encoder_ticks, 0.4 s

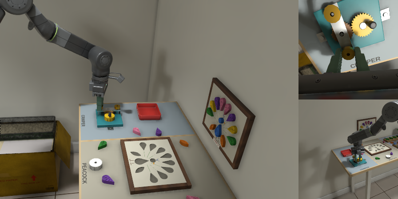R joints -41 53 67 0 59 -141, 560 341 57, 0 0 -100, 2 -100 0, 25. Torso joints 410. Camera 771 -696 680, 0 88 -48, 99 5 10
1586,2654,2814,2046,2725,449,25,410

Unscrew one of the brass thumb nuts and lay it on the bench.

1586,2651,2811,2046,2730,465,39,410
